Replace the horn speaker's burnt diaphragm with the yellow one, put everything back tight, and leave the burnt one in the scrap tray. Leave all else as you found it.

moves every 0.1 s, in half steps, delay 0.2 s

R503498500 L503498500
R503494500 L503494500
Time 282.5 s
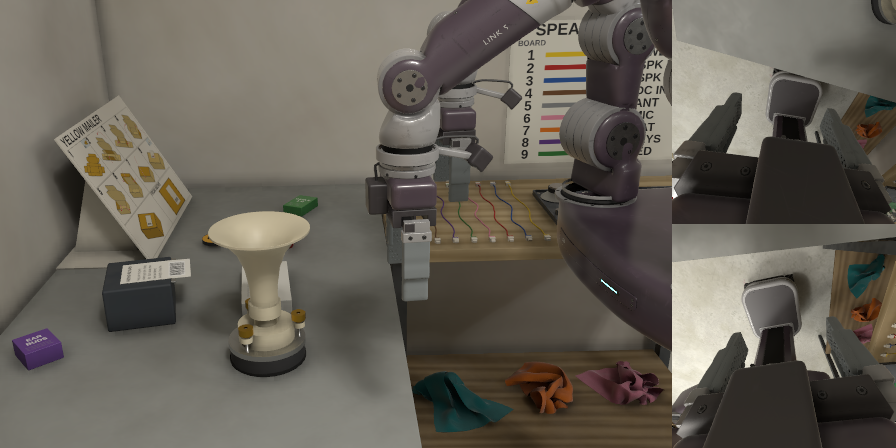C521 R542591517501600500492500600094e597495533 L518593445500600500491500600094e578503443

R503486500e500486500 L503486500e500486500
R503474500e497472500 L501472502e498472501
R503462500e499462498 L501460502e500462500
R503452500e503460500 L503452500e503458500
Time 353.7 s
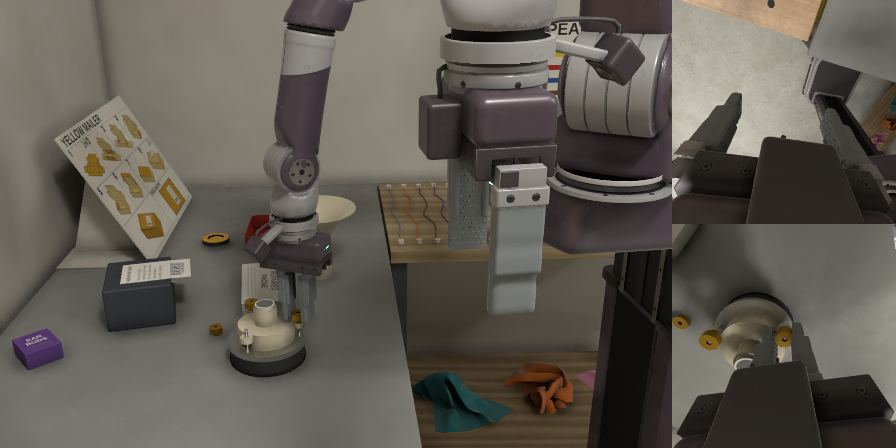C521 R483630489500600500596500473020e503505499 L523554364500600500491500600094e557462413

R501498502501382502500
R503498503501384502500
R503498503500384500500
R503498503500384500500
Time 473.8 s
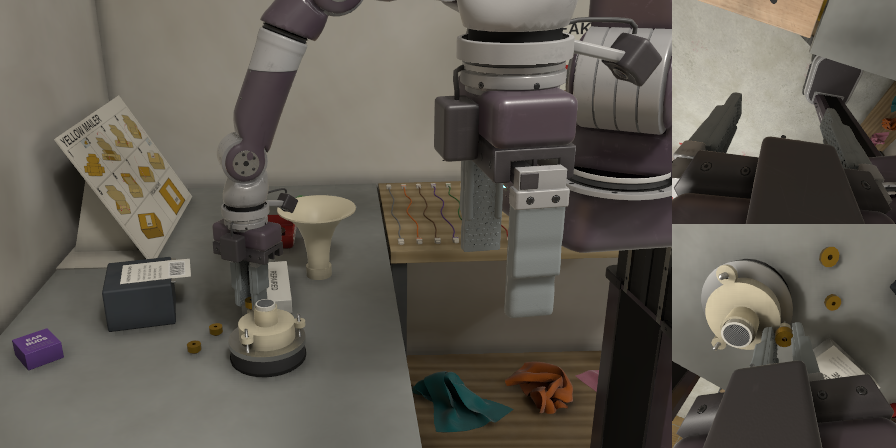C521 R465629499500600500414500550021e498510509 L526554363500600500490500600094e559463413

R505498503499618498500
R504498502499616498500
R504498502499616498500
R504498502497616500500
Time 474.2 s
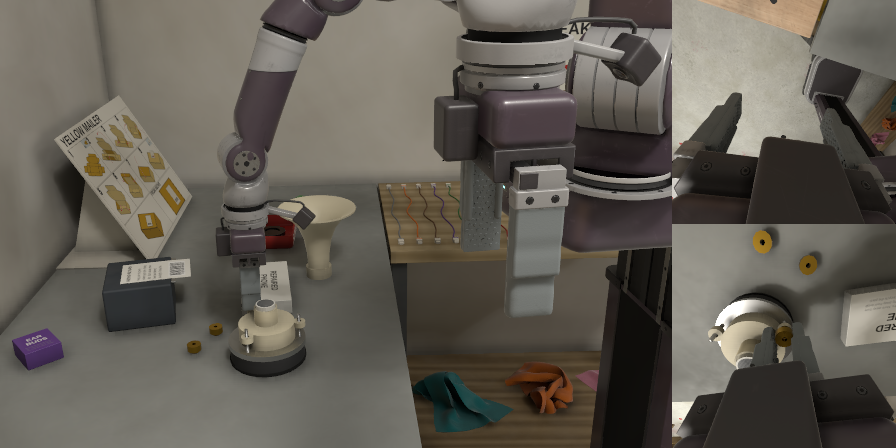C521 R464629499500600500486500599021e498510509 L526554363500600500490500600094e559463413

R504498502497616500500
R504498502497618500500
R504498502497618500500
R504498502497616500500
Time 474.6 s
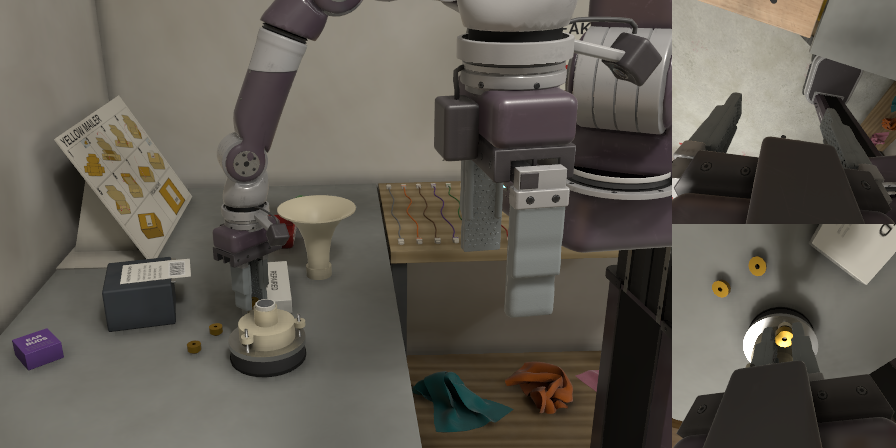C521 R465629499500600500576500565021e498510509 L526554363500600500490500600094e559463413

R504498502497616500500
R504498502499618498500
R503498500500618500500
R503498500500616500500
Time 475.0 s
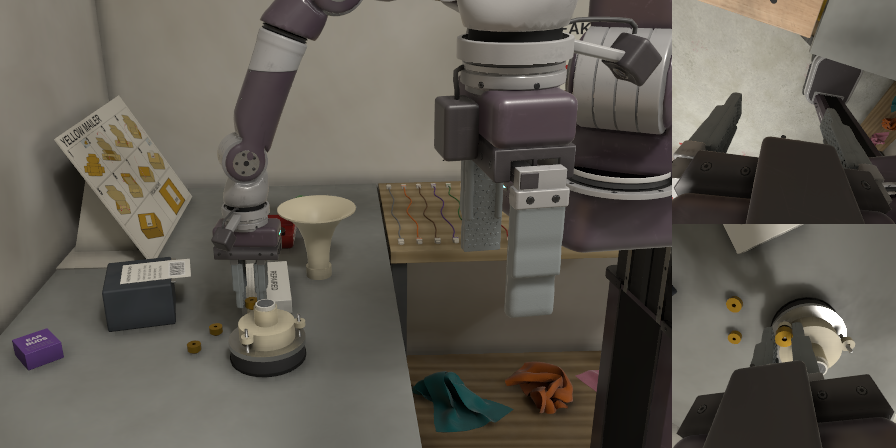C521 R465629499500600500600500493021e498510509 L526554363500600500490500600094e559463413

R503498500497608500500
R501498502497566500500
R501498502500524500500
hold
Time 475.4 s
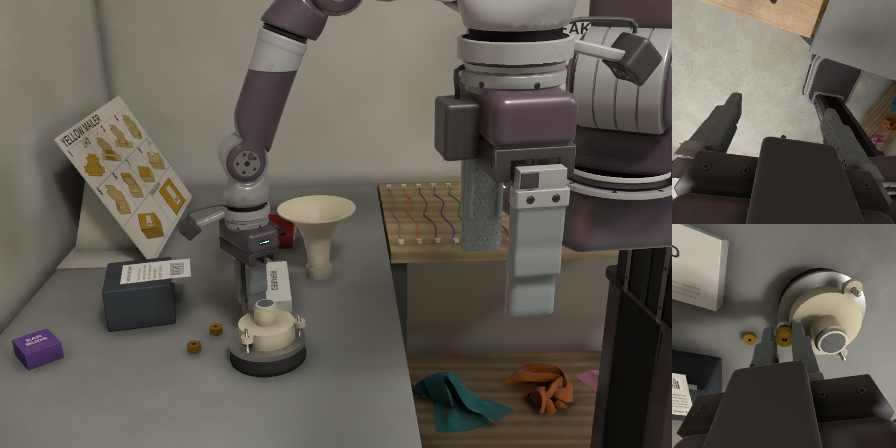C521 R465629499500600500559500419021e498510509 L526554363500600500490500600094e559463413

hold
R501498502500450500510
R501498502500400500507
R501498502501384502500
